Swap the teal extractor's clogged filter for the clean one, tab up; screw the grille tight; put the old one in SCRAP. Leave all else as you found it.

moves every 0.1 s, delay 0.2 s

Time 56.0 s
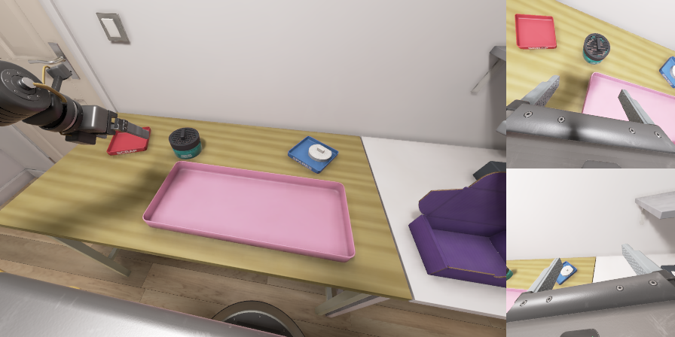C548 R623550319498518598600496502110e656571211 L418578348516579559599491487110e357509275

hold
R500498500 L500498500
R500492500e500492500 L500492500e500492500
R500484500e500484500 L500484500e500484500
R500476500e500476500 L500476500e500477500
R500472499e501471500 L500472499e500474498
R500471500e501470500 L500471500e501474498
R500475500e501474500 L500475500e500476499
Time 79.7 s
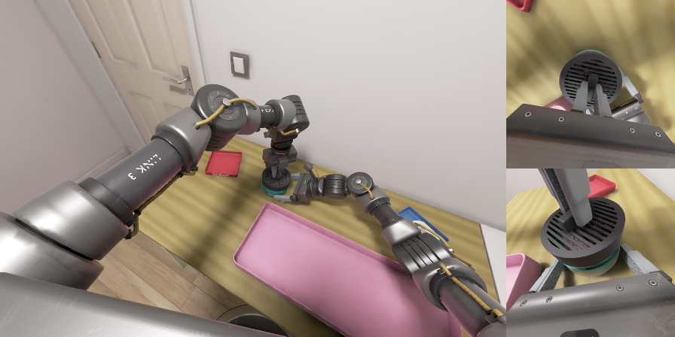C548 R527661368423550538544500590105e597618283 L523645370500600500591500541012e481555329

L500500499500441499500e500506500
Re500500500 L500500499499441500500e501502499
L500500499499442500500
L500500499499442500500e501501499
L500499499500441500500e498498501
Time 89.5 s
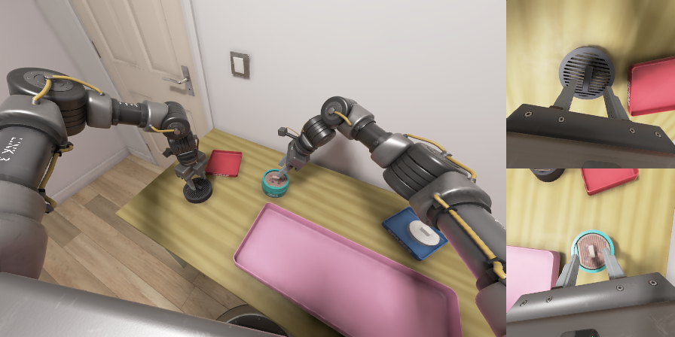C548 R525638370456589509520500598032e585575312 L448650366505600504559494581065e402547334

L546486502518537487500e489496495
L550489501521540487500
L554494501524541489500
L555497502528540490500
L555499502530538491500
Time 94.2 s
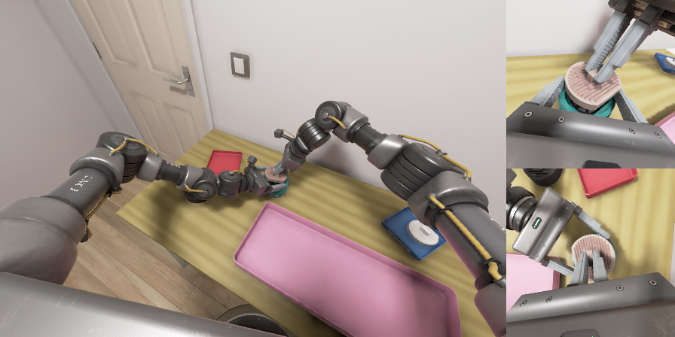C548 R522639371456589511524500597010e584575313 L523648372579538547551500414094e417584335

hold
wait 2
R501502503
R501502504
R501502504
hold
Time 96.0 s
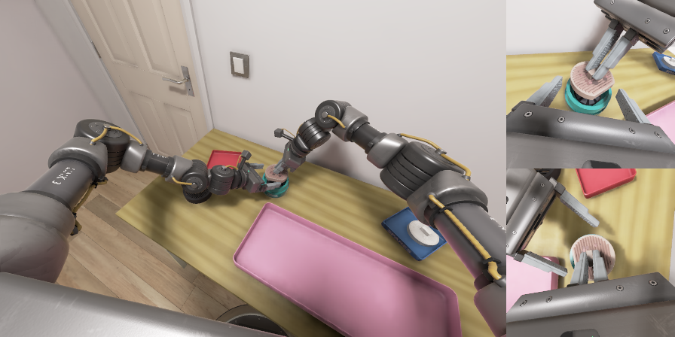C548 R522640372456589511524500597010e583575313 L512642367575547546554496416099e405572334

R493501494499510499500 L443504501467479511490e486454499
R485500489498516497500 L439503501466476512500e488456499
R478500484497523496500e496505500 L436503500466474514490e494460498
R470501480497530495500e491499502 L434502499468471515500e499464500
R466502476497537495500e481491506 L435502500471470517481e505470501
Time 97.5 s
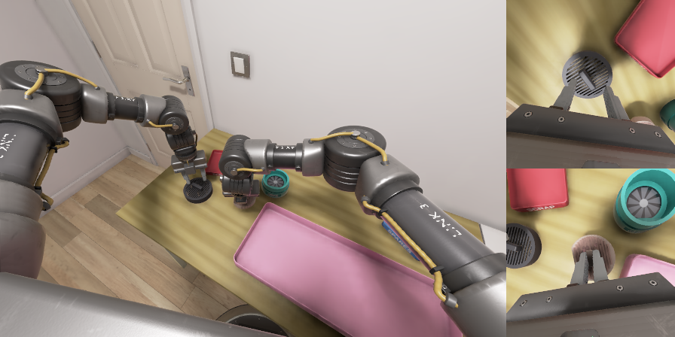C548 R490650350505590544600499492010e543569313 L445648366501600500597499526050e403546335

R500519500
R500512499
R500505499
hold
hold
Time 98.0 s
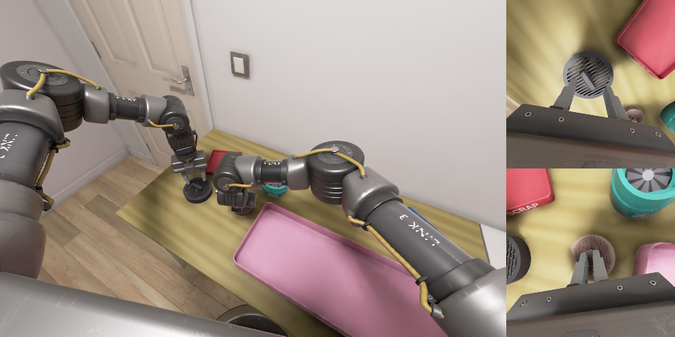C548 R490659349507589545599500483010e540574312 L445648366500600500597500526050e403546335

hold
hold
R500503500500500500519
hold
hold
hold
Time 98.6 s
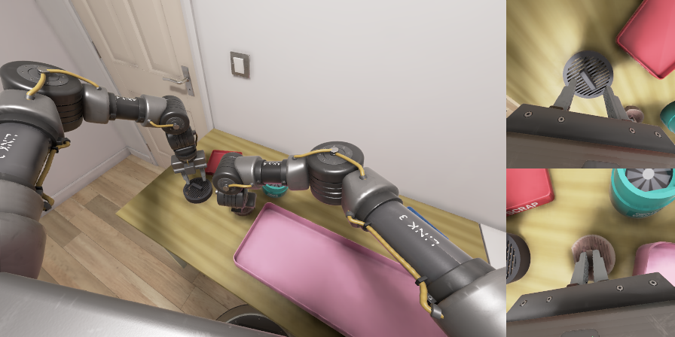C548 R490660349507589545599500483019e540574312 L445648366500600500597500526050e403546335

hold
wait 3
R500498499
R500498498
hold
hold
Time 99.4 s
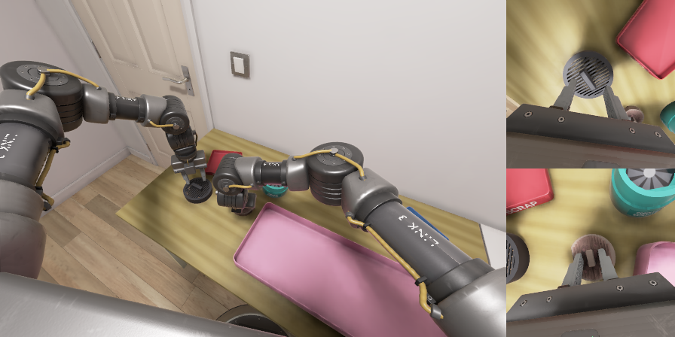C548 R490659349507589545599500483029e540574312 L445648366500600500597500526050e403546334

hold
R502488500500501500500 L500500500500487501500
R507476499499503501503e507480506 L500500500500472501500
R521469497498511505500e517467510 L500500500500458500500
R537472493496518508504e530459512 L500500499500454500500
R551478491495524510500e541458511 L500499500500457500500
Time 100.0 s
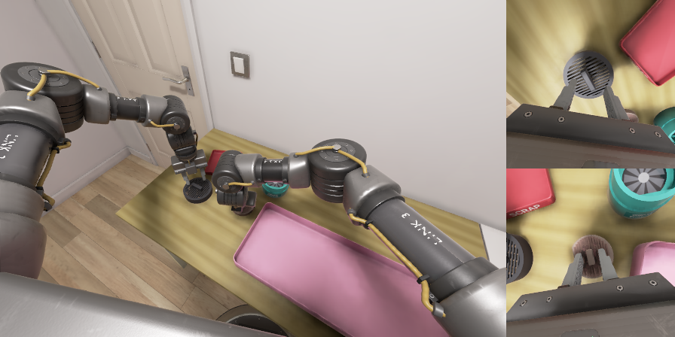C548 R491654348507589544598501481031e543567314 L445648366500600500588500548050e403547334

R558483490494527510503e545458508 L501500500500466500500
R562490490494529509500e547464505 L501500500500480500500e498504499
R562494489494529508500e552478501 L501500499500492500500
R562499489494528508500e555483498
R562500489494528508504e556485495
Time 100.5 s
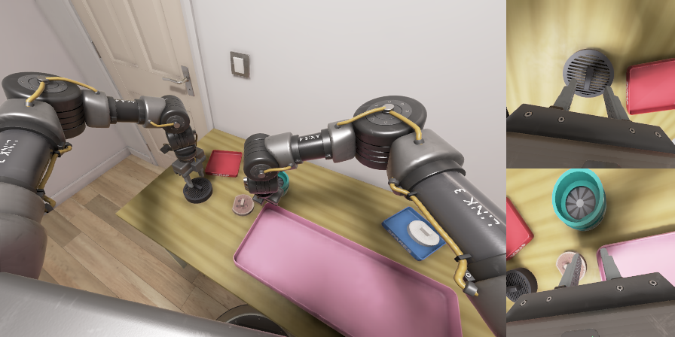C548 R516645344510594534581513443036e564550317 L445648366500600500550500587050e401550334

R562501489494528507500e555490492
R560501489494528507500e559497488 L500500500
R560501489495528506500
R560500490495528505505
R561500489495528504500
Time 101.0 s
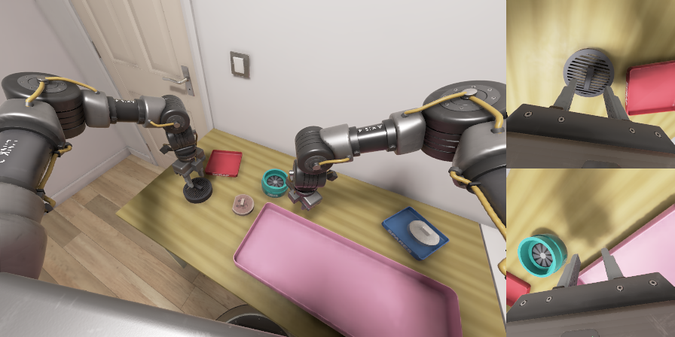C548 R546645339510597520544514411040e592546312 L445647366500600500549500587050e401550334

R561500489495528503500
R561500489495528502500
R561500490495529501504e540499476
R560500490495529501500e538498475
R560500489495528501500e535498474
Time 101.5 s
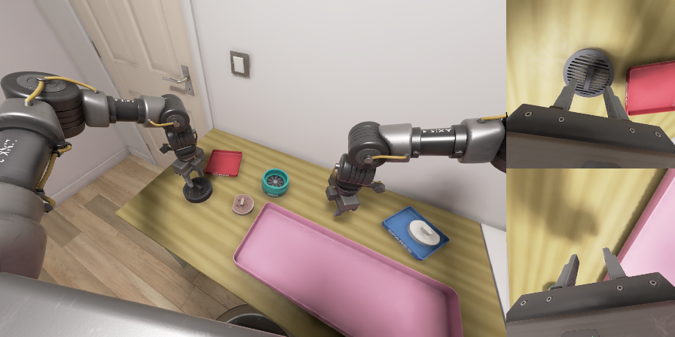C548 R575644333511599508498508400049e616547301 L444647366500600500549500587050e401550334

R560500489495528500500
R560501489495528499505
R560499490496528498500
R560500489496528497500e519498481
R561500489495529496500e511493488
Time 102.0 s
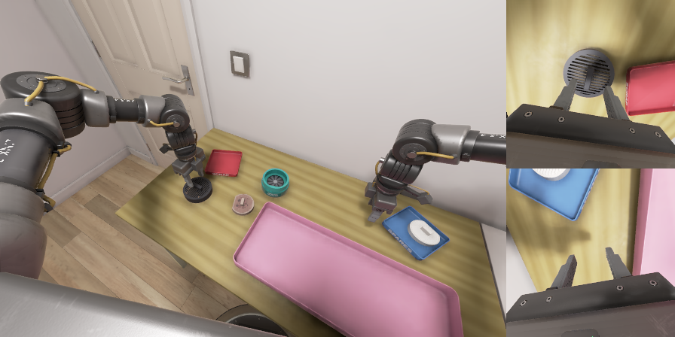C548 R604644328510599494452500412054e631547289 L444647366500600500549500587050e401549334

R560499490495528495504e508494491
R559499490495528495500e508500492
R556499490496526496500e507505493
R549500491496523496500e504505497
R538501493497518497500
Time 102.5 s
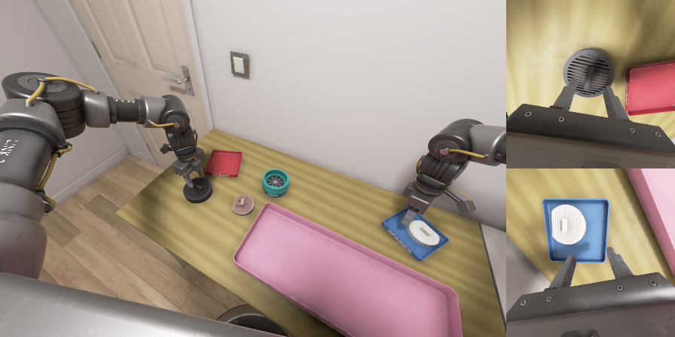C548 R633645323511598481417499444058e636548284 L445648366500600500549500587050e401550334

R521500497498510498500
hold
R500499500500500499500
hold
hold
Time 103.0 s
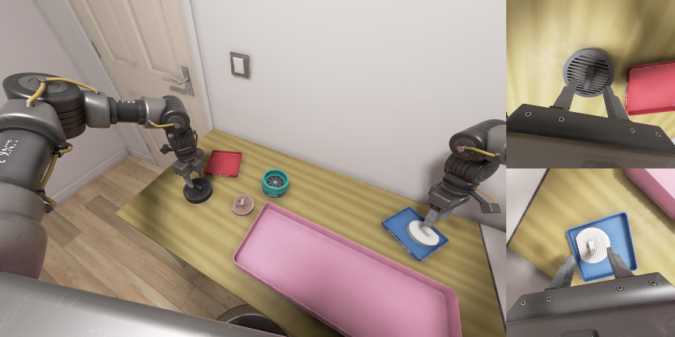C548 R646645320509597476407499463058e636549284 L445648366500600500549500587050e401550334

R501508497500500500488
R501516495500500500471 L500502500500500500494
R502525492 L498510498
R502529494500500500478 L497520497500500500478
R501527495 L497525497
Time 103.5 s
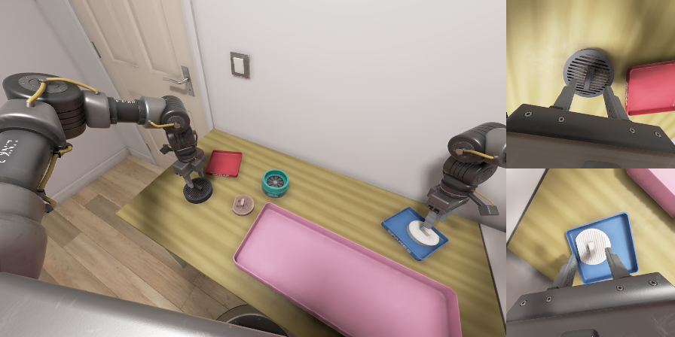C548 R646649319510597476407500463038e636552284 L445649366500600500549500587050e401551334

R500520499 L498523500
R500511500 L499515500
R500504500
hold
R500499499501500500484 L500499500500500500472
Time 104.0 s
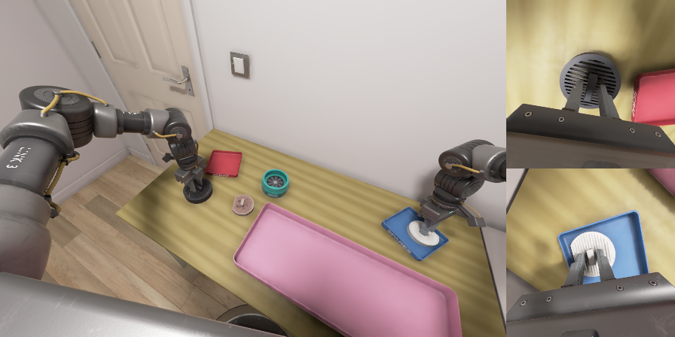C548 R646659318510596476407500463024e635558284 L444658365500600500549500587028e402557334

hold
hold
hold
hold
R500500500500500500496
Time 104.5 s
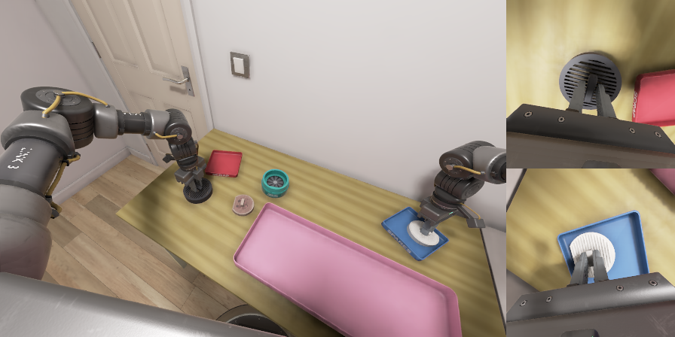C548 R646659318510597476407500463011e636558284 L443658365500600500549500587013e402557334

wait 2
R499488500
R499477500500498501500
R496470502500491503500
R493472503499482506500e502476498
R487472507500473508500
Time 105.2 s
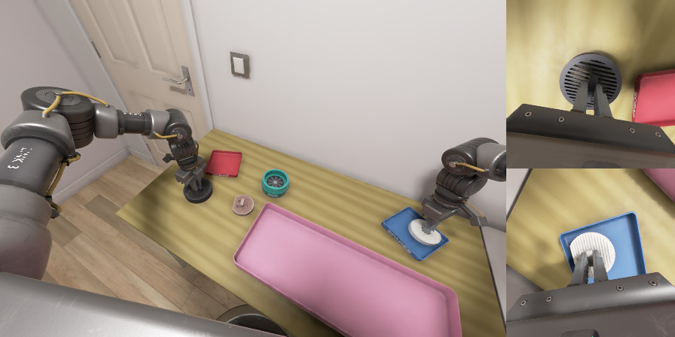C548 R646654318509597477408500461010e637553282 L443658365500600500549500587012e402557334

R481472510500466510500
R470477515500459512500
R461484519501454513500
R453493524502452513500
R449498525502451513500
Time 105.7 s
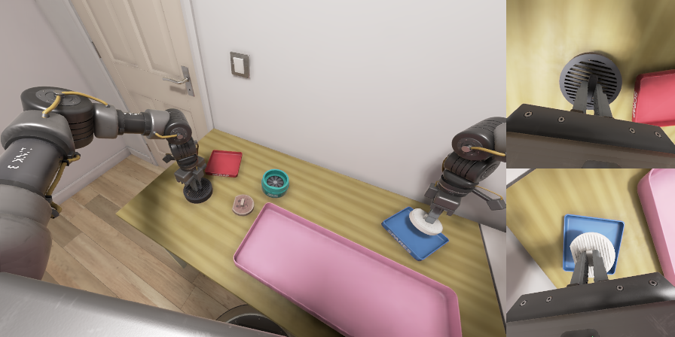C548 R637641323505598481442488420010e636543283 L443658366500600500549500587012e402557335

R448500526503450512500
R448500526504450512500
R448499526504450511500
R448499526505451510500
R448500526506450510500e479507518
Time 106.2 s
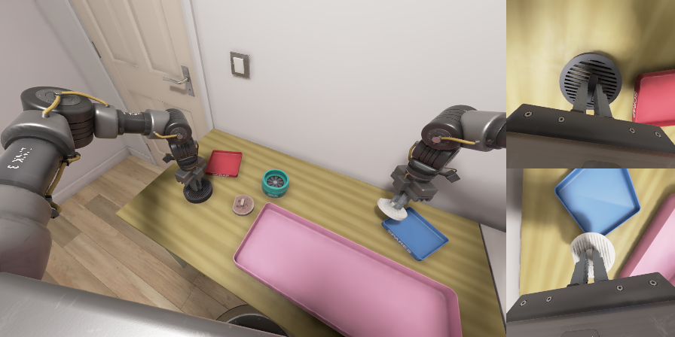C548 R612640335498599487523488403010e626541293 L444658365500600500549500587012e402557334

R447500526507450510500e477506518
R449500525507450509500
R448499526509450508500
R448499526509450507500
R448499526510450507500
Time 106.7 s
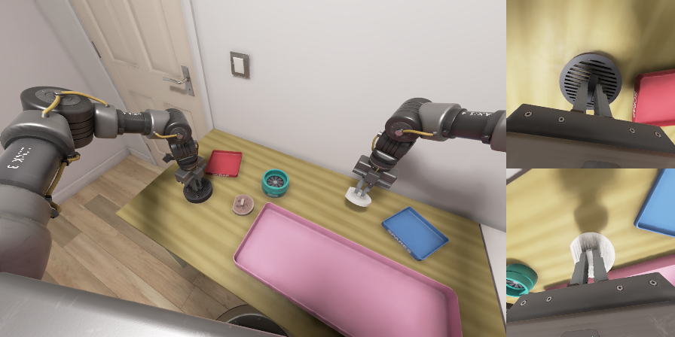C548 R587640348491599493588505453010e613542302 L443658365500600500549500587012e402557334

R448499526511450506500
R449500526512451506500e466503515
R448500526512450505500e462504515
R448500526513451504500e464507513
R449499525513452503500e463506512
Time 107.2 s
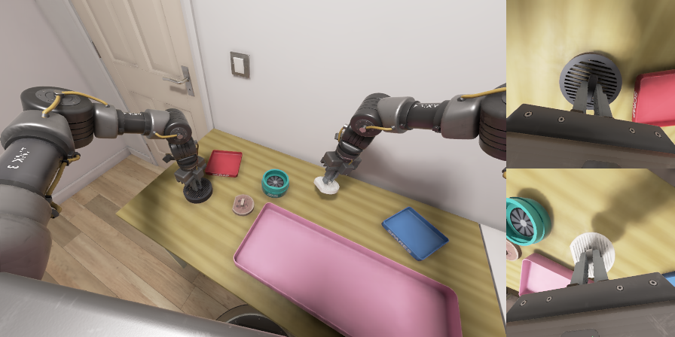C548 R562640361483599500592516535010e596542311 L444658365500600500549500587012e402557334

R452499523513455503500
R459499520512461502500e469507508
R467500516510468502500e473509505
R476500512508477501500
R483500509505483501500
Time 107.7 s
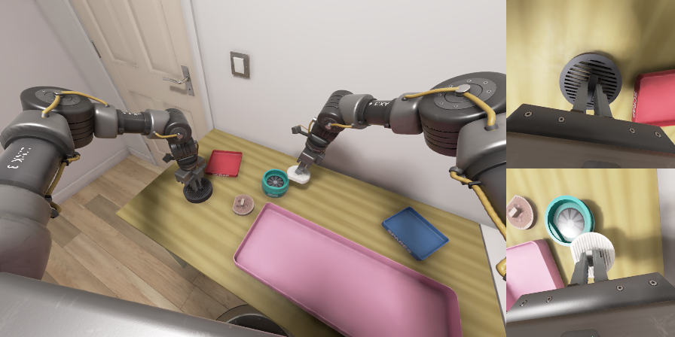C548 R540640372477597505543505590010e579545315 L444658365500600500549500587012e402557334

R491499505503491501500
hold
hold
hold
hold
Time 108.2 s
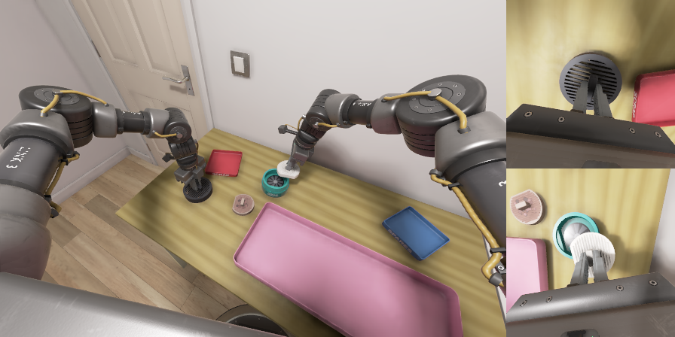C548 R534639375475597506524500597010e575545316 L444657365500600500549500587012e402556334

R489501496499500496500
R478502492498500493500
R469505488498500490500e460505502
R471506489498500491500
R480509492499500494500
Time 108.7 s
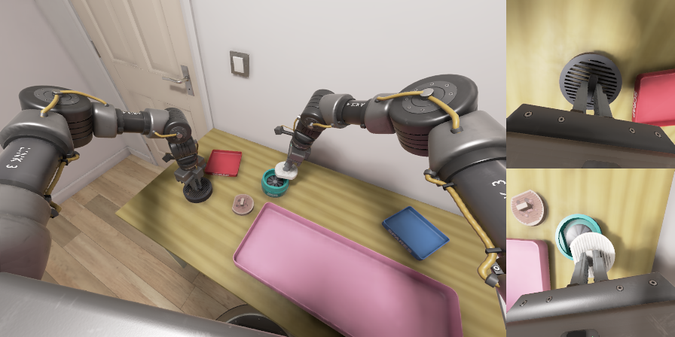C548 R529640373480598505525500597010e566546317 L443657365500600500549500587012e401556334

R492510497
R498508500e495510500
R497504501e497511501
R497502501500500503500e504506500
R499503499501500505500e516504500
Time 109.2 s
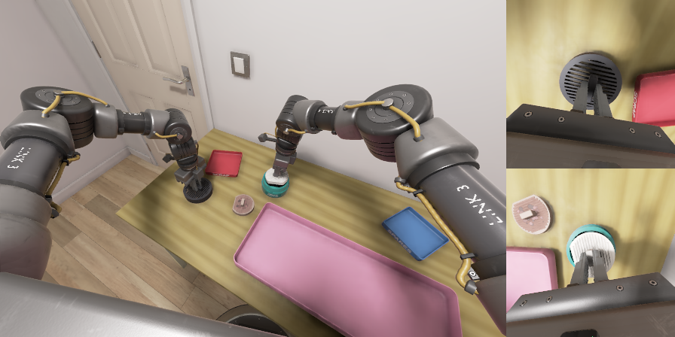C548 R522645371487599504525500597010e559552317 L443659365500600500549500587012e402557334

R501501500502500508500
R502504499502500508500
R502506500501500507500
R501508500501500504500
R500510500
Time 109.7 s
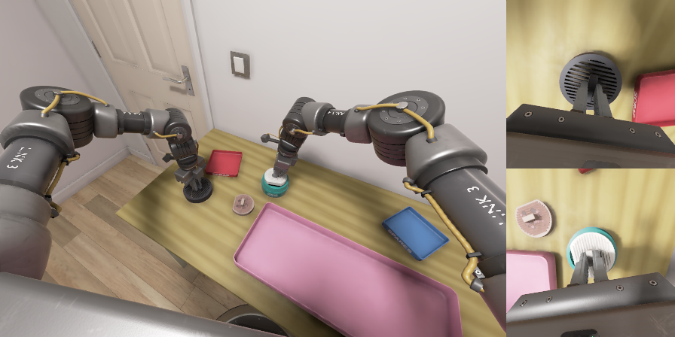C548 R521646371478597506525500597010e568553317 L443657365500600500549500587012e402556334

R500513499
R501515500
R501515500
R501515500500500500500
R501515499
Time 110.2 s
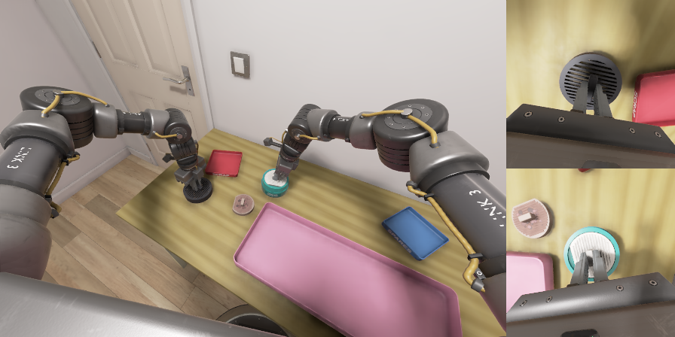C548 R522650371475597506525500597010e568557317 L444658366500600500549500587012e402557335

hold
R501516499
hold
hold
R501509499499500500519
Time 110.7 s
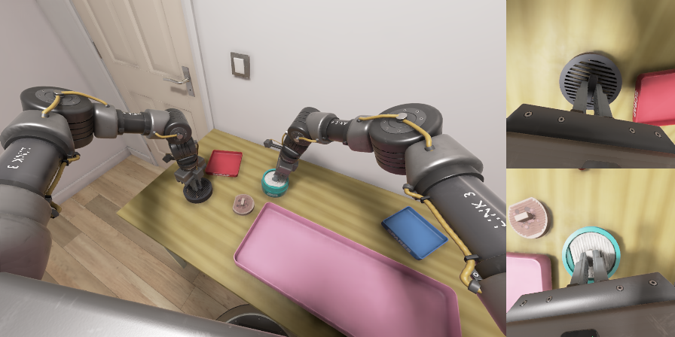C548 R522651372475596507525499597010e569557318 L444657366500600500549500587012e402557335

R501502499
R501501500
hold
hold
hold
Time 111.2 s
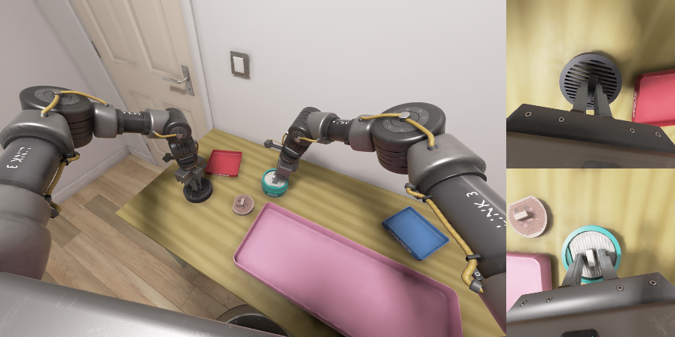C548 R522651371475597506525500597029e569557317 L443657365500600500549500587012e402556334

hold
hold
hold
R500499499
hold
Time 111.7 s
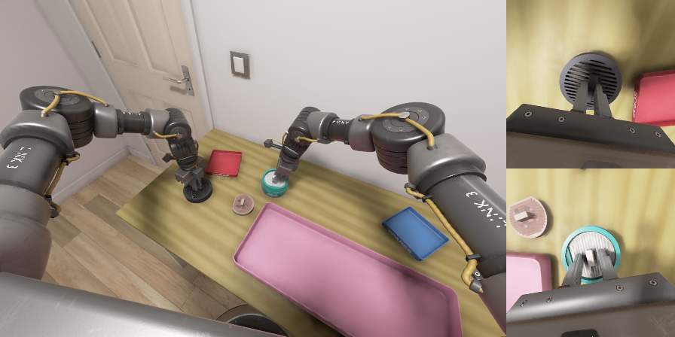C548 R522651371475597506525500597029e569557317 L444657365500600500549500587012e402556334

hold
R500487500
R501475500501500501500 L500497500
R507474497504502509500 L500486499
R515485492507505518540 L501472499501499500500
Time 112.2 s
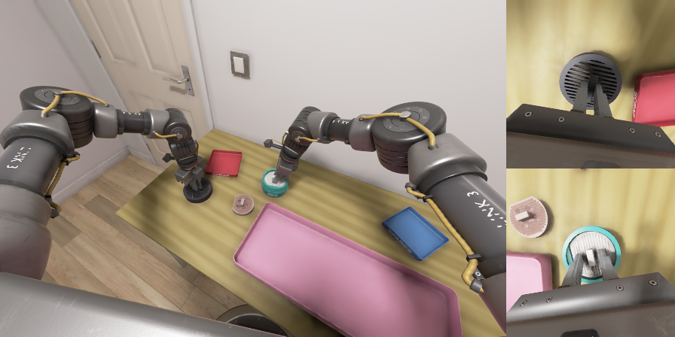C548 R522648371475596507525500597029e571553317 L444657365500600500549500587012e402556334

R523494489509507526540 L503460500500494500500e495473498
R526498487511508530540 L506455500500487501500
R525502487512509532540 L509459501500476501500
R522506488511509532540 L514468500500467500500
R515515493510507530540 L524478502500458500500e520486506
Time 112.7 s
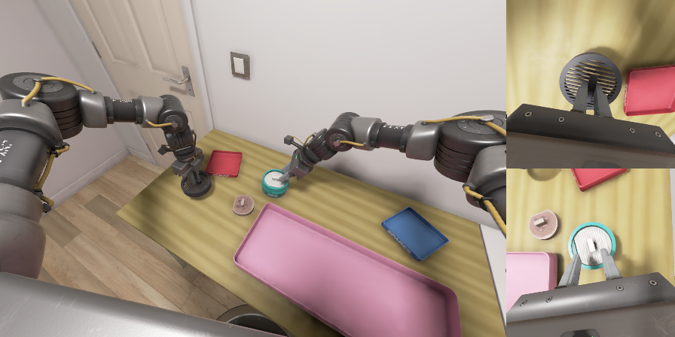C548 R530644367446581523534497594051e608563305 L444643366500600500539500592012e400547333

R507526498508505525540 L535487503500453500500e528489509
R494539503505504516500 L544494504500450500500e540493512
R484543508 L548498504499449500500e540497511
R477533510501500502500 L549500503499448499500e543499510
R479520510501500500491 L548501503500448499500e545500508
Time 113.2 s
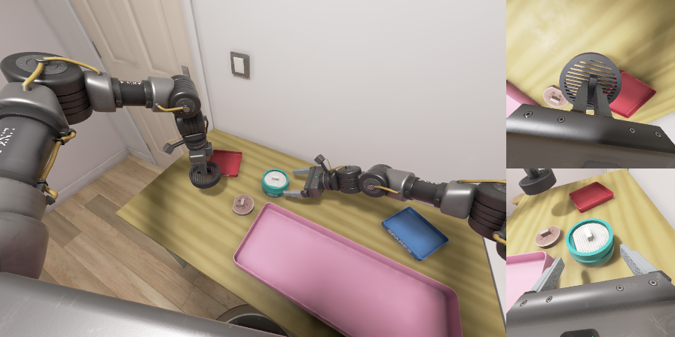C548 R533654365423551538544500590109e616587294 L459634367499600501468499595012e414542338

R487507506 L549500503501448500500e544503506
L549500503500449500500e546501504
L549499503500450500500e546504502
L545499504500453500500e542508501
R500500500500500500493 L538500503501459500500e538511499
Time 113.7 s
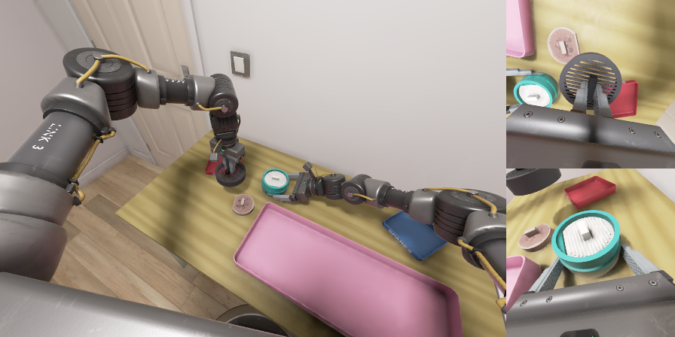C548 R527661368422550538544500590106e610591296 L483634368500600500407500537012e436542340

R500500500500500500504 L532500503501466500500e530517499
L524500502501475500500e520525500
L516499502500483499500e514528499
Re499500501 L507501501e507519499
hold
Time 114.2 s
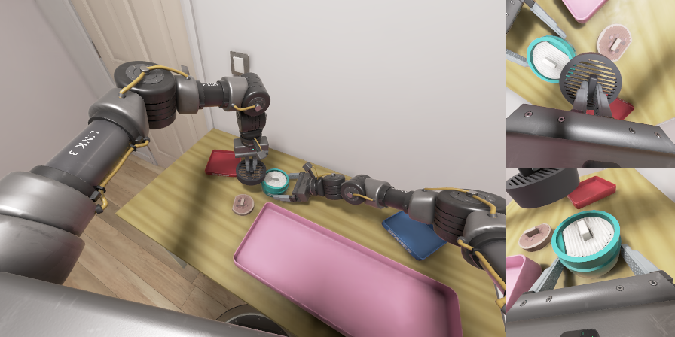C548 R527661368422550538544500590106e609591296 L499634369500600501402500480012e450552340

L499501499500500500500
hold
hold
hold
hold
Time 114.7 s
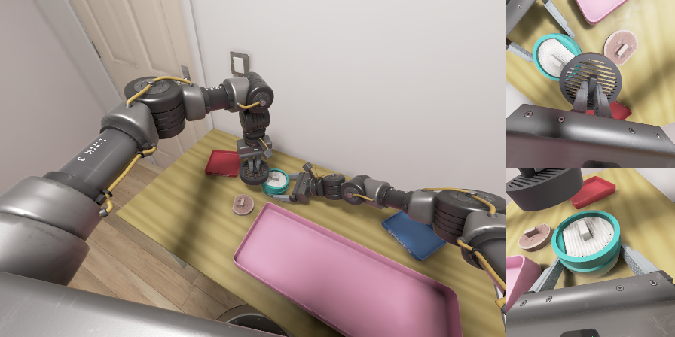C548 R527661368422550539544500590106e610591296 L501634370500600500403500475012e450554340

L511501500501504500500
L523502500503508499500e518491498
L539503499505514498500e530488494
L545503499507516497500e530490494
L542509499506515496500e528501494
Re499500501 L530515500505511497500e521508494
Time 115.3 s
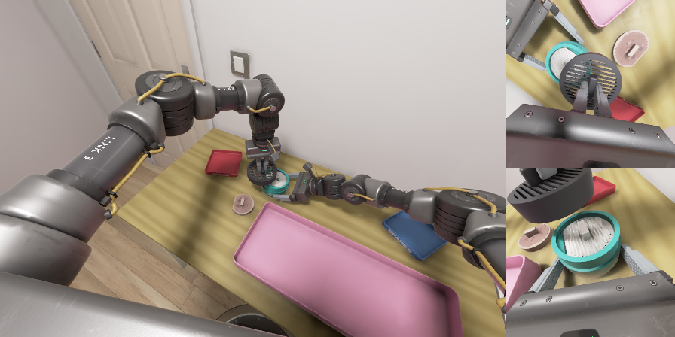C548 R527661368422550539544500590106e610591296 L513635369503600505400503491012e460551337

L516518500
L506516500
L502509503
L502506504
L502503504498501501500
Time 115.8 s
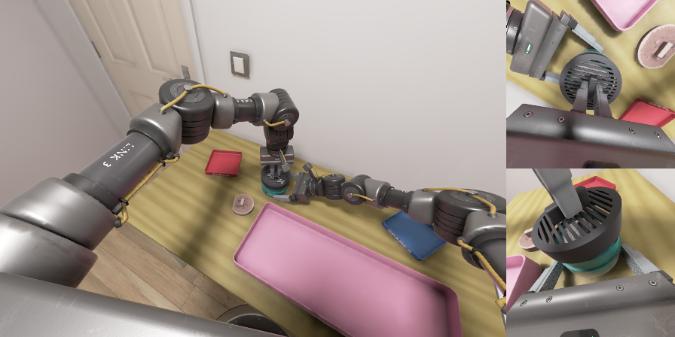C548 R527661368422550538544500590106e610591296 L521642370506599509400506501012e466555336

L502503503497500502500
L502503503496500504500
L502503502496500504500
L501503501496500503500
L500504500497500502500
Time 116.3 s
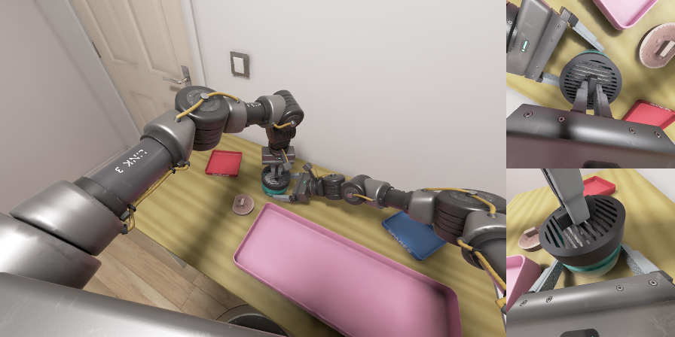C548 R527661369423550539544500590106e610591296 L522644371502600503400502501012e476557332

hold
L499504499
hold
hold
L500504499498514501500
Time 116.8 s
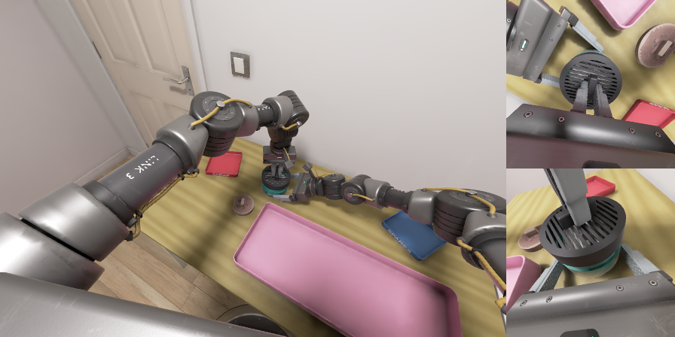C548 R527661369423550539545500589106e610591296 L522644371500600502400500501012e479558330

L500504499498529501500
L500504499499545501500
L500504499499553500500
L499504499499559501500
L500504499499560501500
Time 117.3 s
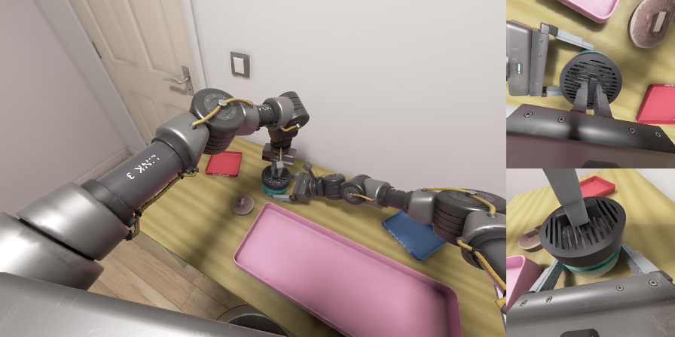C548 R527661369423550539545500589106e610591296 L522644371501600501413500550012e479556330

L500504499499560501500e505496499
L500504499500560501500e503500499
L500504499500560501500e503503498
L500504499500560501500e504503499
L500504499500560501500e504502498
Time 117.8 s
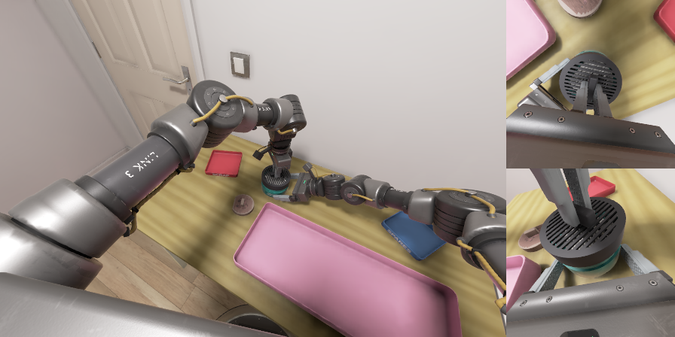C548 R527661369423550539545500590106e610592296 L522645371501600500494500600012e479553330

L500504499501560501500e503502499
L500504499501560501500e503503500
L500504499501561501500e503503500
L500504499501561500500e500503501
L500504499501560500500e499502500
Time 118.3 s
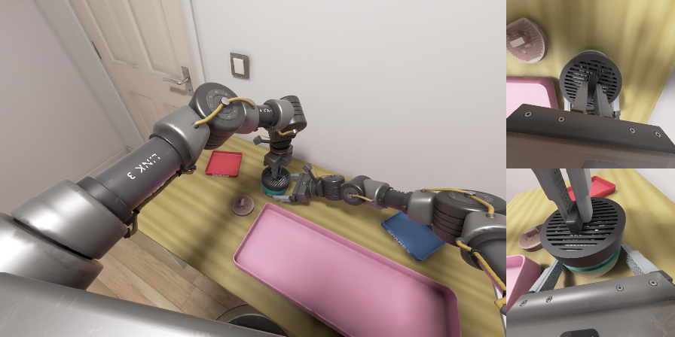C548 R527661369422550539544500590106e610591296 L522645371500600499580500560012e480553330

L500504499501560500500e499502500
L500504499501560500500e499500501
L500504499501561499500e497499502
Re500500500 L500504499501560499500e497500502
L500504499501560499500e497502502
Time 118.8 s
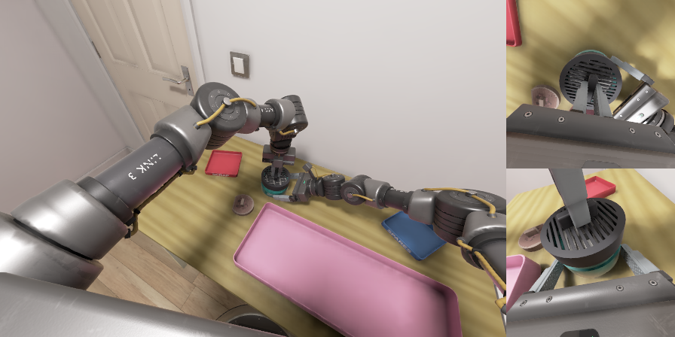C548 R527662368422550539544499590106e609592296 L522645371499600499594500465012e480554330

Re502503500 L500505499500560499500e497503502
L500505499500560499500e496501503
L500505499500560499500e496502502
L500504499500560499500e495502502
L500504499499561499500e498502501
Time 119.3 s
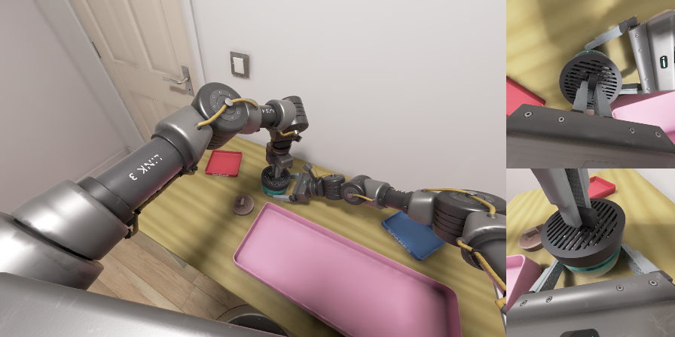C548 R527661369423550539545499589106e610592296 L522645371499600500522501403012e481553330

L500504499499560499500e498502502
L500504499499560499500
L500504499499560499500
L500504499499560499500
L500504499499557499500
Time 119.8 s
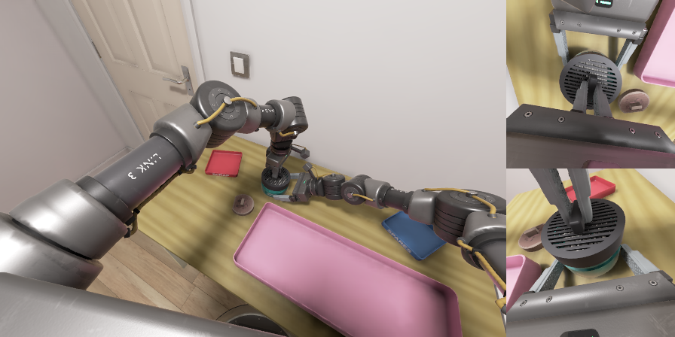C548 R527661369423550539545500589106e610592296 L522645371499600501431500428012e481551330

L500504499498551500540
L500504500498537500540
L500503499498521500540
L499502499499508500540
L499499500499500500540
